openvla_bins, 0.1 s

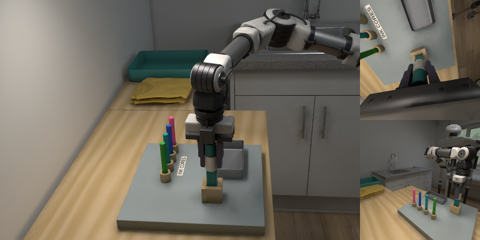R 78 103 1078, 7 89 46, 97 5 -25, 30. Base. Camera 727, -6 -89 -45

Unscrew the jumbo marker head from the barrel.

128 128 128 128 126 127 0 128 128 128
